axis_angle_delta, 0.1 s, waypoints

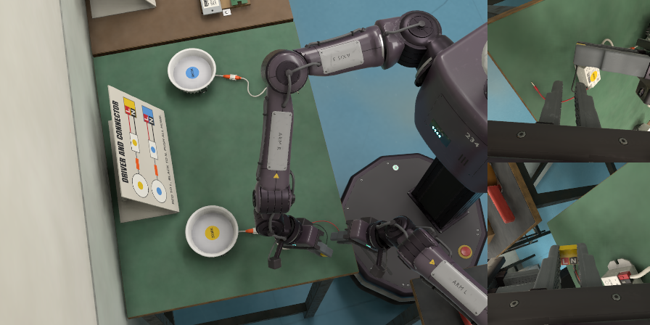R 449 -4 46, -43 56 -71, 44 -56 -71, 19. L 400 -10 57, 42 -48 -77, 52 -57 64, 14. Base. Camera 815 228 1735, -19 -30 -93, -82 57 -2

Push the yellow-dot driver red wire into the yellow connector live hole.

right position: 1.9 -0.1 0.6; rotation: 0.96 0.20 -0.22 0.1; gripper: 0.0
left position: -0.8 -1.2 -0.6; rotation: 0.55 0.62 0.56 26.5
base: 0.0 0.0 0.0
